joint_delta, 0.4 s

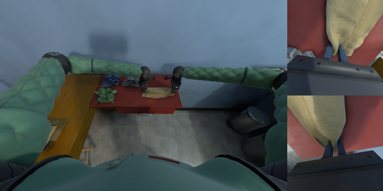R joints 78 52 -102 108 76 -73 -30, 706 -263 776, 0 0 -100, 100 -1 0, 14. L joints 81 26 -106 101 77 -72 -12, 709 -9 773, 1 0 -100, -100 1 -1, 17. Torso joints 682. Base. Head 0 52. Camera 140 -3 1434, 61 0 -79, 0 -100 0

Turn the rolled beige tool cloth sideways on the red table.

R499500500499501501499494 L500500500500500500500496 B500500500 E501500
